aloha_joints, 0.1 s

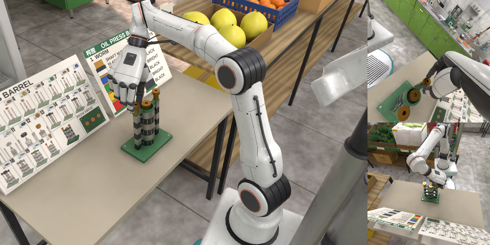R joints 25 21 76 -13 127 -164, 549 -116 235, 0 0 -100, -9 100 0, 14, tips 21 42 177, 22 92 178, 9 61 105, -14 57 94, -31 55 85. Torso joints 406. Base. Camera 73 635 959, 27 -69 -67, -91 -41 6
[0.442, 0.370, 1.331, -0.227, 2.211, -2.865, 0.10, 0.021, 0.042, 0.177, 0.022, 0.092, 0.178, 0.009, 0.061, 0.105, -0.014, 0.057, 0.094, -0.031, 0.055, 0.085, 0.406, 0.000, 0.000, 0.000]

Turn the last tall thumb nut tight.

[0.444, 0.365, 1.337, -0.217, 2.201, -2.848, 0.08, 0.021, 0.041, 0.177, 0.022, 0.087, 0.178, 0.008, 0.062, 0.105, -0.014, 0.057, 0.094, -0.030, 0.055, 0.085, 0.406, 0.000, 0.000, 0.000]
